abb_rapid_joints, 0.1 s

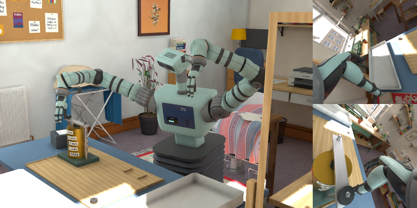R joints 127 100 -107 89 138 -68 2, 561 -419 1040, -1 0 -100, 90 43 0, 64, tips 12 4 105, 17 81 105, 3 80 106. L joints 153 83 -88 106 146 -127 112, 450 236 1233, 0 0 -100, -96 -27 0, 81, tips 13 10 103, 18 -89 104, 3 -90 105. Torso joints 154. Base. Camera 1831 925 1557, -82 -52 -24, -53 85 1
T_ROB_R: MoveAbsJ [127.0,99.7,-106.9,88.9,138.0,-67.6,1.8], vmax, fine, tool0;
T_ROB_R: g_MoveTo 64.5;
T_ROB_R: Set_thumb [12.4,3.5,105.2];
T_ROB_R: Set_index [17.4,80.8,105.2];
T_ROB_R: Set_middle [3.1,80.4,105.5];
T_ROB_L: MoveAbsJ [153.4,83.1,-88.4,106.2,145.8,-126.6,112.3], vmax, fine, tool0;
T_ROB_L: g_MoveTo 80.6;
T_ROB_L: Set_thumb [12.8,10.3,103.3];
T_ROB_L: Set_index [17.8,-89.1,104.2];
T_ROB_L: Set_middle [3.4,-89.6,105.2];
Set_torso [153.5];
Set_base [0.0,0.0,0.0];

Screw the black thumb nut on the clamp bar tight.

T_ROB_R: MoveAbsJ [127.2,102.4,-106.5,90.3,137.9,-68.7,1.3], vmax, fine, tool0;
T_ROB_R: g_MoveTo 71.2;
T_ROB_R: Set_thumb [12.4,-3.5,104.2];
T_ROB_R: Set_index [17.5,80.7,104.9];
T_ROB_L: MoveAbsJ [153.6,83.2,-88.4,106.3,146.0,-126.7,112.4], vmax, fine, tool0;
Set_base [-0.1,0.0,0.0];
